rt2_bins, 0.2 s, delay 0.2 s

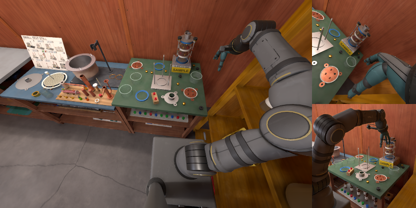R 508 -133 321, -1 0 -100, 100 -5 -1, 81, tips 13 -10 103, 18 89 104, 3 90 105. Base. Camera 9 163 668, 54 3 -84, 6 -100 0

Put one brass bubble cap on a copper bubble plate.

0 132 127 120 127 129 130 0 128 128 128 128 128 128 128 128 128 128 128 128
